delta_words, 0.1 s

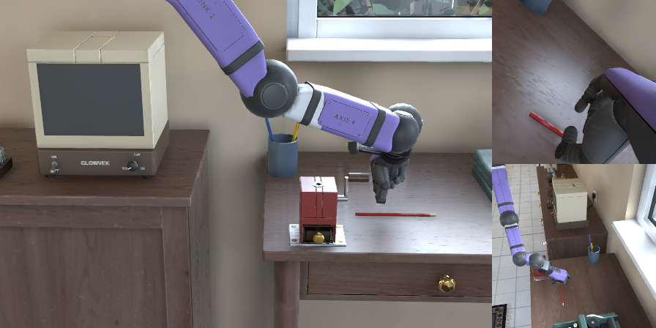R 280 615 1406, -1 100 0, 5 0 100, 8, tips 18 29 104, 18 66 105, 6 37 87, -8 31 79, -18 33 71. Base. Camera 655, 0 36 93, 100 1 0

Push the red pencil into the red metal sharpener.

R left 11 down 19 tipaway 1 cw 7 tipleft 2 open 1t500500500i500500500m500500500r500500500l500500500
